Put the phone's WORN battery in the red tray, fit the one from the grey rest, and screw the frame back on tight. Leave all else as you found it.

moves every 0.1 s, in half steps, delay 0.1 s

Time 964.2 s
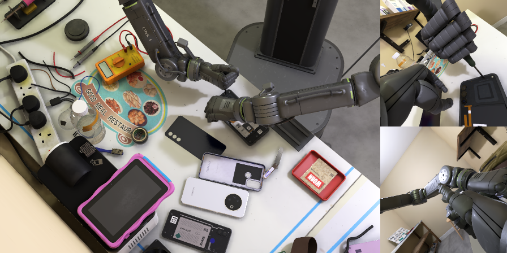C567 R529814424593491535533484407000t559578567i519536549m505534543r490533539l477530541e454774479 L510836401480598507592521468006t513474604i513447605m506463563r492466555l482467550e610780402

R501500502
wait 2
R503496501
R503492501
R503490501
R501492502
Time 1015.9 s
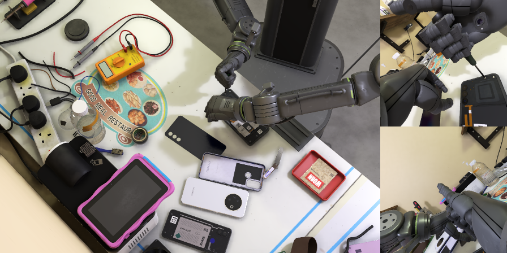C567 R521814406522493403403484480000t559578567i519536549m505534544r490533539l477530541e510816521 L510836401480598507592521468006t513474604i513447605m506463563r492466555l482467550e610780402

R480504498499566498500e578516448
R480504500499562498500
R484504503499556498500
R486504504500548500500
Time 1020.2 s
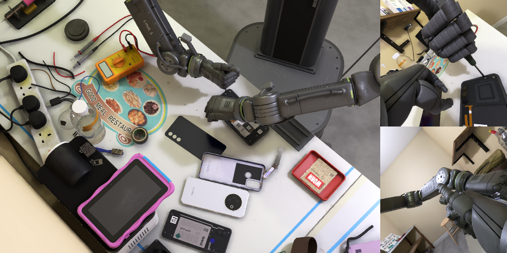C567 R530814423598493521519484403000t559578567i519536549m505534543r490533539l477530541e454778487 L510836401480598507592521468006t513474604i513447605m506463563r492466555l482467550e610780402

R505504487501546497500
R504504488501548497500
R503502486501548497500
R503502486501548497500
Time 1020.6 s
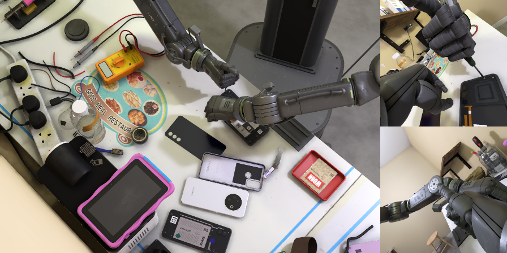C567 R530814419600493494493484402000t559578567i519536549m505534543r490533539l477530541e455782496 L510836401480598507592521468006t513474604i513447605m506463563r492466555l482467550e610780402

R501504487501548497500e522538547
R501504487501548497500e529542549
R498504486501548497500
R498504486501550497500
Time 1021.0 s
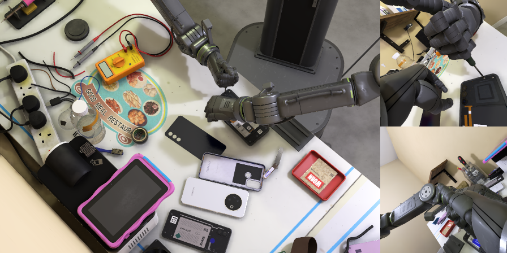C567 R530814416594493467466484407000t559578567i519536549m505534543r490533539l477530541e459789504 L510836401480598507592521468006t513474604i513447605m506463563r492466555l482467550e610780402

R496502486501552497500
R495502487501554497500
R494504485499556498500
R492502486499560498500
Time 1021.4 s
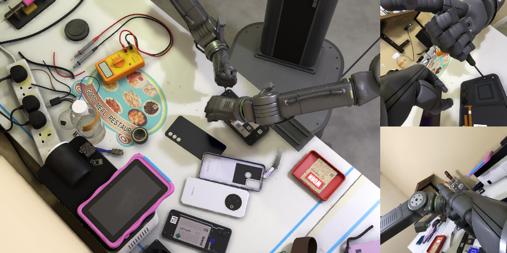C567 R528814412580492440440484422000t559578567i519536549m505534543r490533539l477530541e470799514 L510836401480598507592521468006t513474604i513447605m506463563r492466555l482467550e610780402

R489504485502564499500
R486504486501566497500
R484504487501566497500e617554520
R483504490501566497500e614546508
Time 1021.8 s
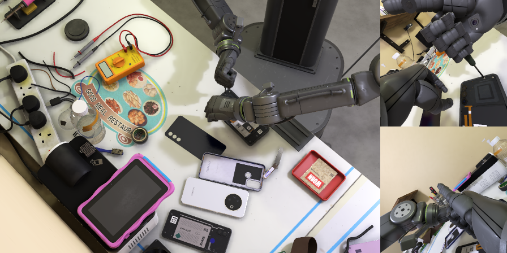C567 R525814408552492415415484449000t559578567i519536549m505534543r490533539l477530541e489810521 L510836401480598507592521468006t513474604i513447605m506463563r492466555l482467550e610780402

R483504490501566497500
R482504493501568497500
R481504495500568500500
R481504497500566500500e597522463
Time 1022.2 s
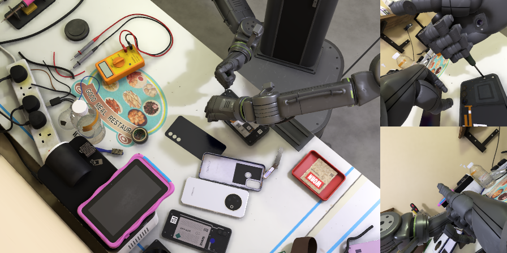C567 R520814406516493402402484485000t559578567i519536549m505534544r490533539l477530541e508816520 L510836401480598507592521468006t513474604i513447605m506463563r492466555l482467550e610780402

R480504500499564498500e587516455
R481504501499562498500e581512451
R481504501499556498500
R486504504499548498500
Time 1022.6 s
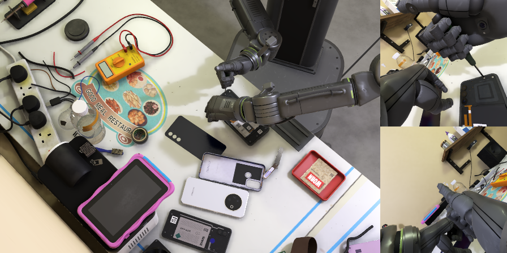C567 R516814406481493402403484520000t559578567i519536549m505534544r490533539l477530541e522818512 L510836401480598507592521468006t513474604i513447605m506463563r492466555l482467550e610780402

R489502505499538498500
R493498503499524498500
R496494502
R498490501e501500491
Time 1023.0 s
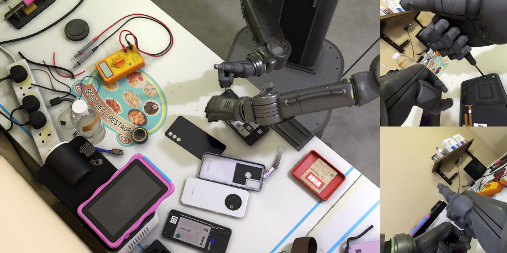C567 R514814406465493407408484536000t559578567i519536549m505534543r490533539l477530541e529818508 L510836401480598507592521468006t513474604i513447605m506463563r492466555l482467550e610780402

R499488503e490500491
R499490503e489500494
hold
hold
